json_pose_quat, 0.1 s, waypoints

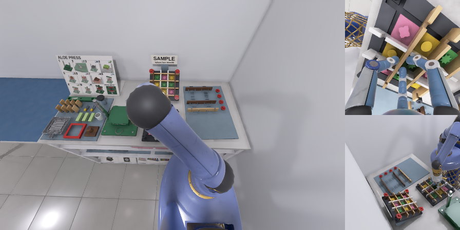R 368 239 54, -9 0 -100, 100 0 -9, 20, tips 0 -17 147, 15 9 145, -16 10 145. Base. Head 1 57. Camera 10 153 734, 54 1 -84, 2 -100 0
{"arm": {"position": [0.368, 0.239, 0.054], "rotation": [0.031, -0.706, -0.707, 0.034], "gripper": 0.020, "thumb": [0.000, -0.017, 0.147], "index": [0.015, 0.009, 0.145], "middle": [-0.016, 0.010, 0.145]}, "base": [0.000, 0.000, 0.000], "head": [0.024, 0.994]}

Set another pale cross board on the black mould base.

{"arm": {"position": [0.369, 0.239, 0.063], "rotation": [0.029, -0.709, -0.704, 0.031], "gripper": 0.030, "thumb": [0.000, -0.018, 0.146], "index": [0.023, 0.011, 0.148], "middle": [-0.023, 0.012, 0.148]}, "head": [0.011, 0.988]}
